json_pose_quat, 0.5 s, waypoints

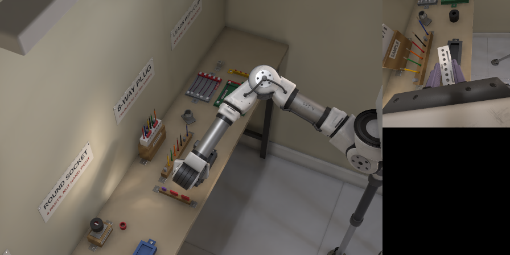R 755 -52 77, -2 -70 -72, -100 3 0, 27. Camera 596 929 1534, 10 -61 -79, -99 -13 -3
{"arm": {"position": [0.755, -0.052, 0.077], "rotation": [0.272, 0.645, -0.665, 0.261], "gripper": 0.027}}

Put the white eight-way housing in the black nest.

{"arm": {"position": [0.739, -0.088, 0.070], "rotation": [0.305, 0.549, -0.745, 0.224], "gripper": 0.013}}
